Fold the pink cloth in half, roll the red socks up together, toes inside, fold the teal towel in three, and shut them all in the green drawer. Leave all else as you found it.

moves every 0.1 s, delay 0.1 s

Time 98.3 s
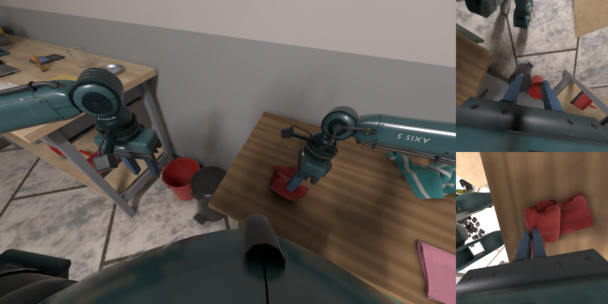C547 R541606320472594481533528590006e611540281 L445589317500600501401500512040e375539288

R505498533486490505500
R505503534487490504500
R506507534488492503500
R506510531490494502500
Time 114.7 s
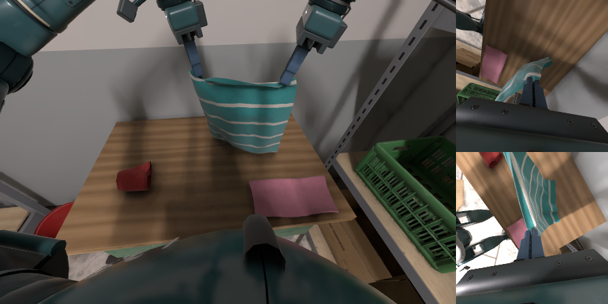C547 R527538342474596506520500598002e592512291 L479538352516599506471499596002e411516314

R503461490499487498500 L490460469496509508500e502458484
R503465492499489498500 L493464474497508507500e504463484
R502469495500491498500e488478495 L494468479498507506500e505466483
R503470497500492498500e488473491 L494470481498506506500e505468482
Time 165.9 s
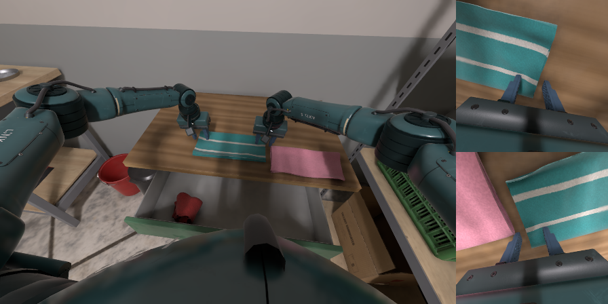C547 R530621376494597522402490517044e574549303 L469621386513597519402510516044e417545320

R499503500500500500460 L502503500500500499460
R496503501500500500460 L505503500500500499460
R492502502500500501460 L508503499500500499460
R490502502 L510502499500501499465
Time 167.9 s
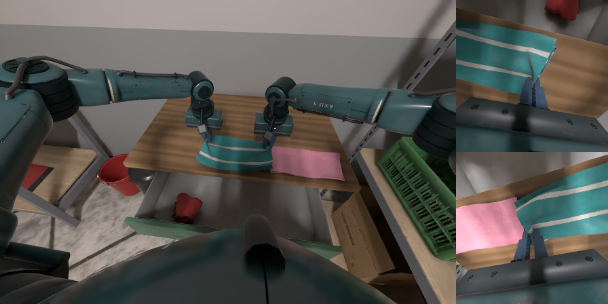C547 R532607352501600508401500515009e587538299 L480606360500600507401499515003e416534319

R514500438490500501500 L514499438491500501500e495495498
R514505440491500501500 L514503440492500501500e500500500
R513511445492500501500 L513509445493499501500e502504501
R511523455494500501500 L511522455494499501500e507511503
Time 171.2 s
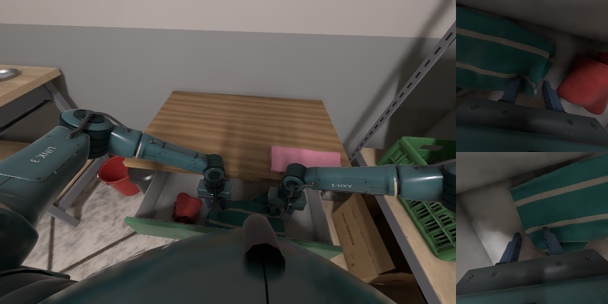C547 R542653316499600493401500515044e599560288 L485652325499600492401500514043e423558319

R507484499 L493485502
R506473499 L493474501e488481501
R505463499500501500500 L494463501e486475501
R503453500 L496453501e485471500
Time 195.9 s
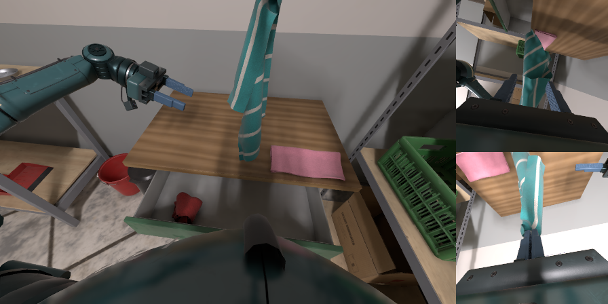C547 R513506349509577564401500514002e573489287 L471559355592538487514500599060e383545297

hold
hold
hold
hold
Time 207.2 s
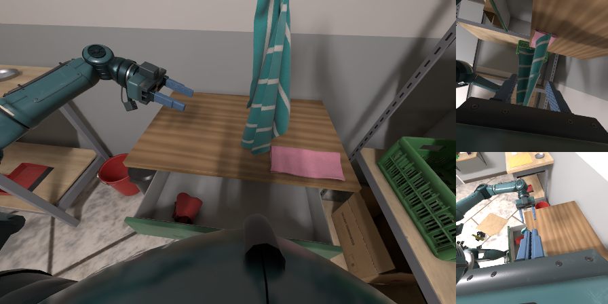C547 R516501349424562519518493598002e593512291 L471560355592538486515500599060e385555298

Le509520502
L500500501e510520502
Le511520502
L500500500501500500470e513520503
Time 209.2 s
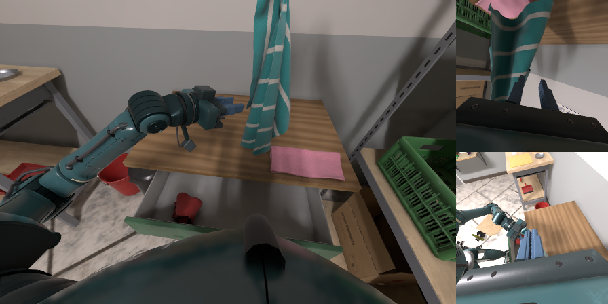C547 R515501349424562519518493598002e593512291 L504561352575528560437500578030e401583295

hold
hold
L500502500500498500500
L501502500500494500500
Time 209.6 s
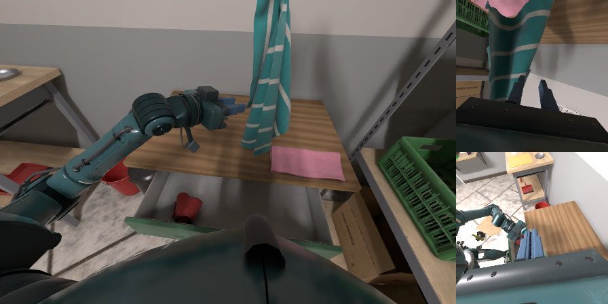C547 R515501349424562519518493598002e593512291 L504561352574527562436500577030e402584295

L502503500501489499500
L503504501501485498500
L503505501501484498500
L503504502501485499500
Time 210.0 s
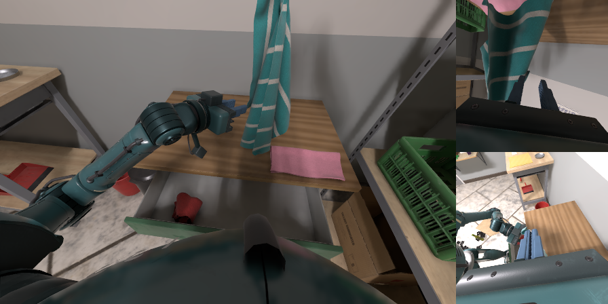C547 R516501349424562519518493598002e593512291 L505562352563526574424500565030e412591294

L503503504501490500500
L504503506501494500500
L505504508
L506503508
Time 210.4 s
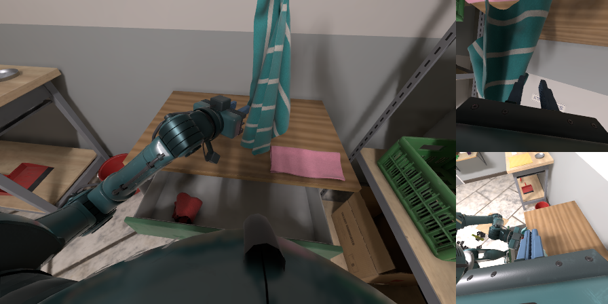C547 R515501349424562519518493598002e593512291 L507564354552524582416500554030e419595294

L505502508500500500500
L505502508
L505503508
L505502508
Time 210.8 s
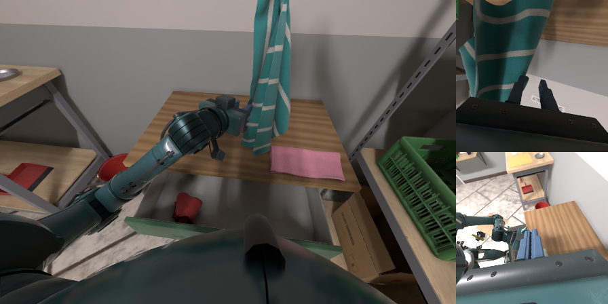C547 R515501349424562519518493598002e593512291 L509565358552524582416500554030e421595295

L504502506
L502501503
L501500502
hold
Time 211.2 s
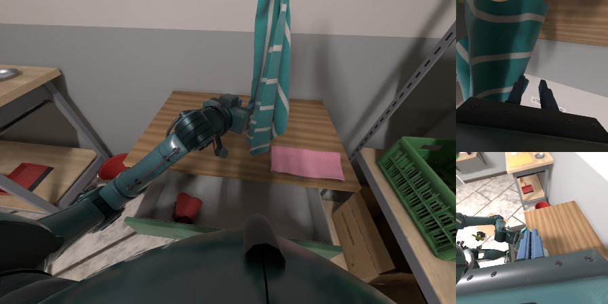C547 R515501349424562519518493598002e593512291 L511566360552524582416500554030e422594295

L500500500
hold
hold
L502501501
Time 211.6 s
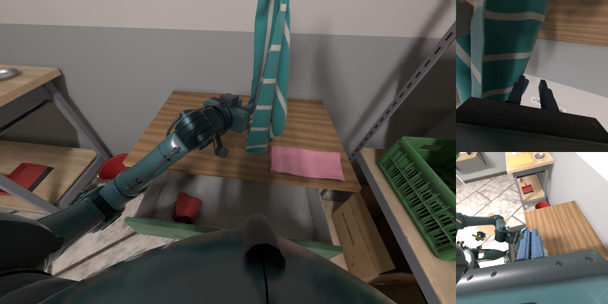C547 R516501349424562519518493598002e593512291 L511566360552524582416500554030e422594295

L504501502
L506501503
L505501503
hold
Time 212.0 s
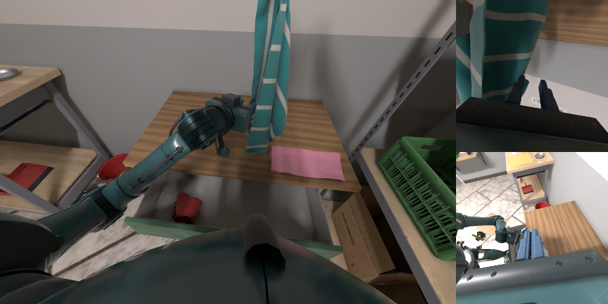C547 R516501349424562519518493598002e593512291 L513566361552524582416500554030e424594296

hold
hold
L500500500500500500470
hold
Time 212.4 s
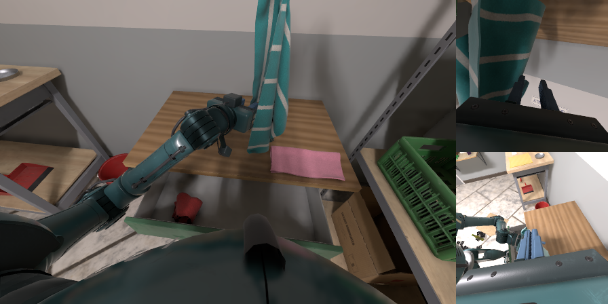C547 R515501349424562519518493598002e593512291 L513566361552524582416500554030e424594296

hold
hold
hold
hold
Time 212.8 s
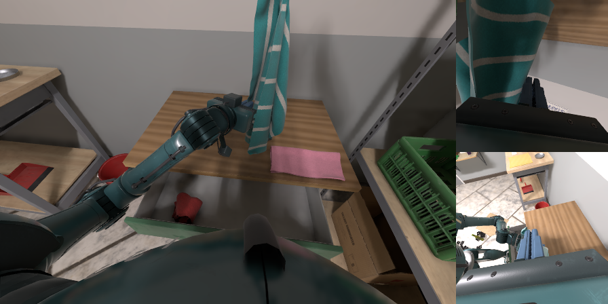C547 R515501349424562519518493598002e593512291 L513566361552524582416500554002e424594296

hold
hold
hold
hold
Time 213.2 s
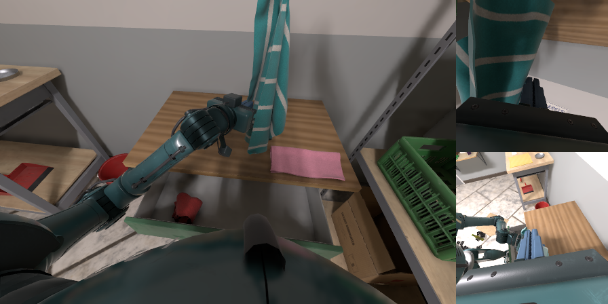C547 R515501349424562519518493598002e593512291 L513566361552524582416500554002e424594296

hold
hold
hold
hold
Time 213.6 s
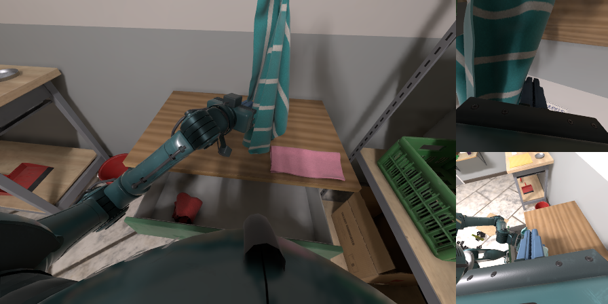C547 R515501349424562519518493598002e593512291 L513566361552524582416500554002e424594296

hold
hold
hold
hold
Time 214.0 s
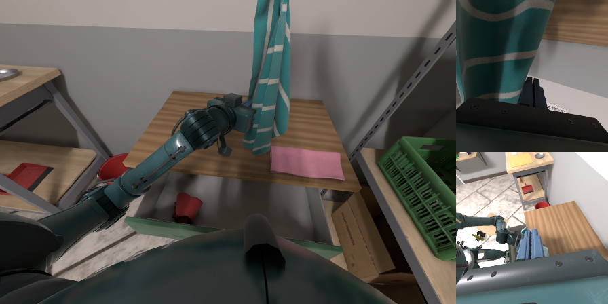C547 R515501349424562519518493598002e593512291 L513566361552524582416500554002e424594296

hold
hold
hold
hold
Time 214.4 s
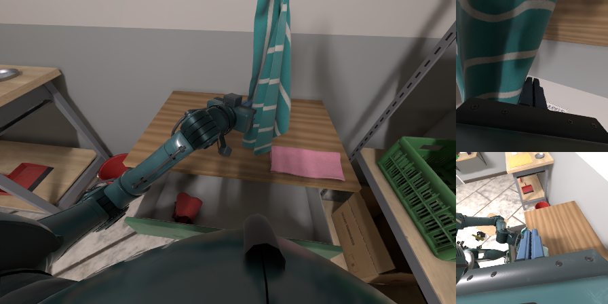C547 R515501349424562519518493598002e593512291 L513566361552524582416500554002e424594296

hold
hold
hold
hold
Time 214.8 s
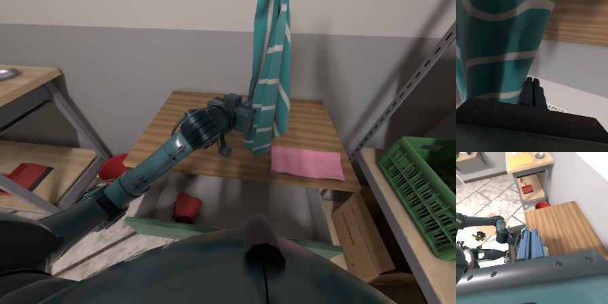C547 R515501349424562519518493598002e593512291 L513566361552524582416500554002e424594296

hold
hold
hold
R500501499502499499500 L496499499500501502500e493494503
R500502498505498497500 L490497497500502505500
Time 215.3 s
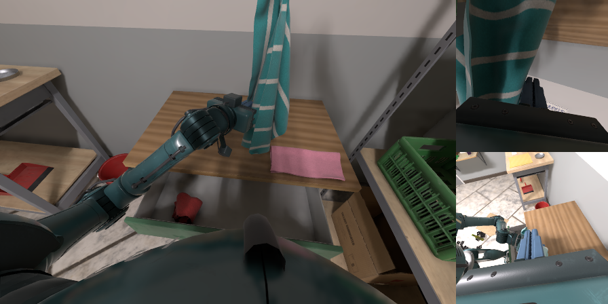C547 R515501349424562519518493598002e593512291 L513566361552525582416500554002e423594296

R501503497508498495500 L481495495501504510500
R501504496512496493500 L473493494501506514500
R501505495516494489500 L466489493501507517500
R501506494518493486500 L463486492501508519500
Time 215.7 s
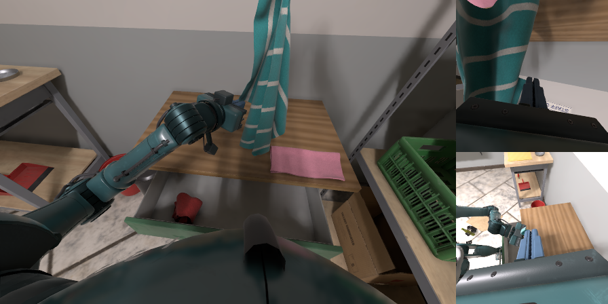C547 R516503347428565525512477597002e595512289 L503564359553532579421486559002e410585299

R502506494519492484500 L462483491502509520500
R502506494519491482500 L463480491502509520500
R501506494519490481500 L465479492501508519500
R501505494519489479500 L465477493501508519500
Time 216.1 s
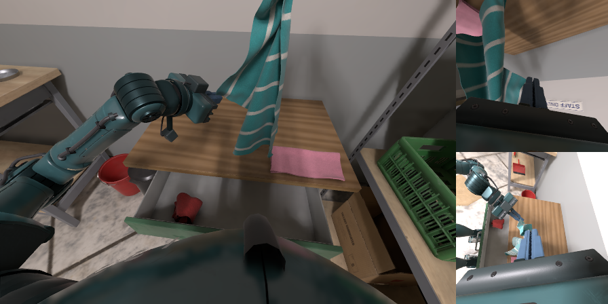C547 R516505345442572537491450586002e596509287 L487556355551545573436463568002e395569300

R502505495518489478500 L469476493501508519500
R501505495516488478500 L472475493501508518500
R501506495514487477500e494486496 L476473494501507518500
R501505495513487475500 L478472494502507518500
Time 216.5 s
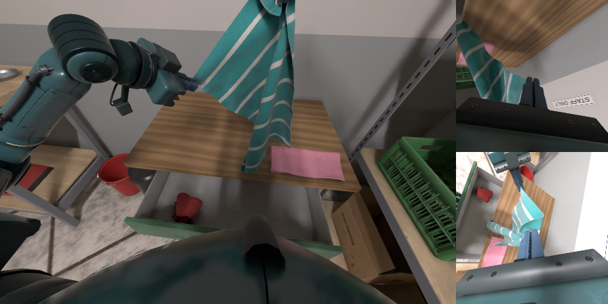C547 R517508343459578548459437566002e595504286 L474545352546557568457447573002e388555300

R502505495512487474500 L480471494502507517500
R502505495511487474500 L482470495501507516500
R501505495509487474500 L485470496501506516500
R502504496508487474500 L488470495501506516500
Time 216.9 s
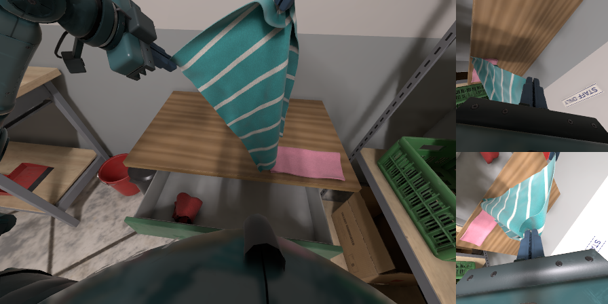C547 R518510341479580556426450544002e591498285 L465532350537566565480437575002e389544304

R501504496506486474500e493494500 L491470495501506515500e505466506
R501504496504487473500e486487499 L492469496501506513500e501461500
R501503496503489475500 L494471496501505511500e501465498
R501502497503491479500 L495476496501504510500e503470498
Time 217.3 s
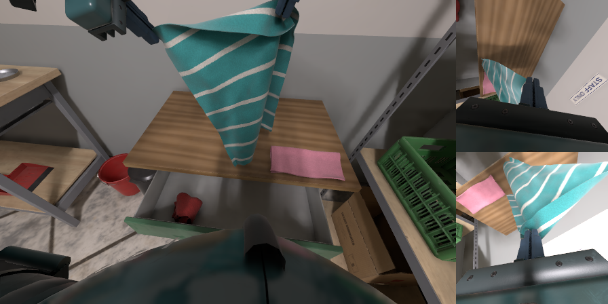C547 R518512339500579561405481524002e585493285 L461519348528572564501434575002e391529305

R501502498502493485500 L497483498501503507500e502480498
R500501499501495491500 L499489500501502504500e501487498
R500500500500497496500 L499495500500501502500
R500500500
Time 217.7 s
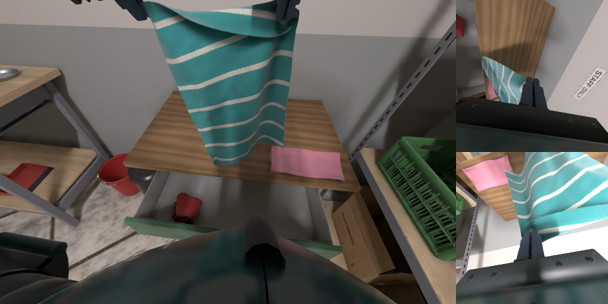C547 R518512338509577564401500514002e583492284 L460512347524574563510433574002e392523304

hold
hold
hold
hold
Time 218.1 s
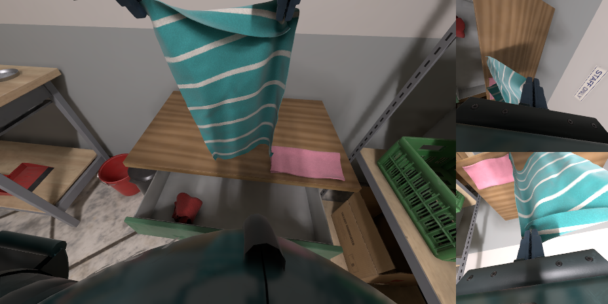C547 R518512338509577563401500514002e583492284 L460512347524574563510433574002e392523304

hold
hold
hold
hold
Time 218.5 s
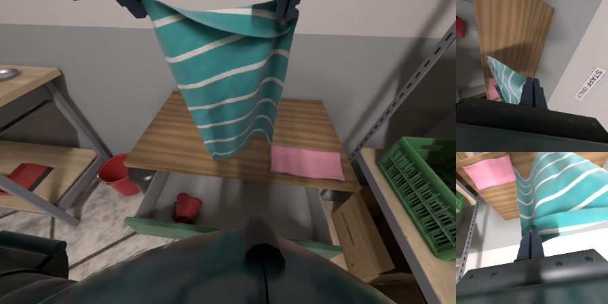C547 R518512338509577563401500514002e583492284 L460512347524574563510433574002e392523304

hold
hold
hold
hold
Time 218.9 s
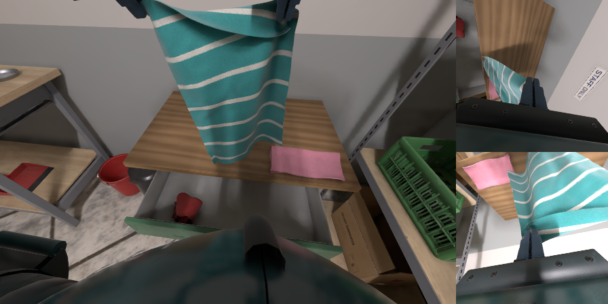C547 R518512338509577563401500514002e583492284 L460512347524574563510433574002e392523304

hold
hold
hold
hold
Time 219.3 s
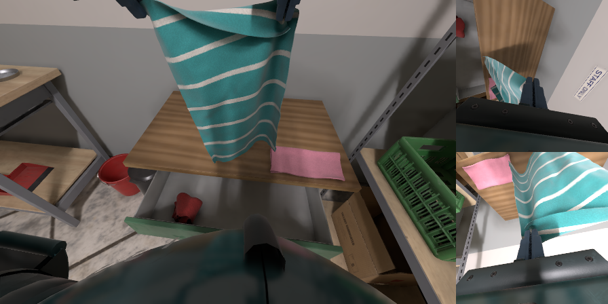C547 R518512338509577563401500514002e583492284 L460512347524574563510433574002e392523304

hold
hold
hold
hold
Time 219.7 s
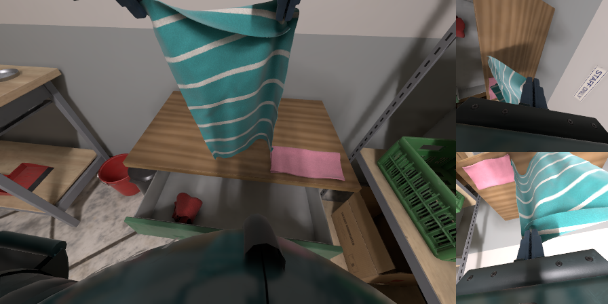C547 R518512338509577563401500514002e583492284 L460512347524574563510433574002e392523304

hold
hold
hold
hold
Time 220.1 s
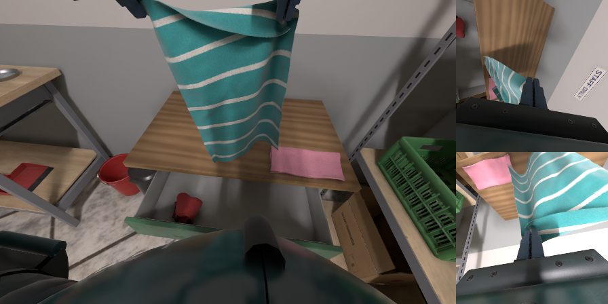C547 R518512338509577563401500514002e583492284 L460512347524574563510433574002e392523304

hold
hold
hold
hold
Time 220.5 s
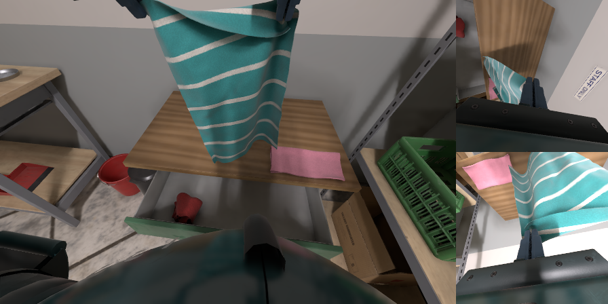C547 R518512338509577563401500514002e583492284 L460512347524574563510433574002e392523304

hold
hold
hold
hold
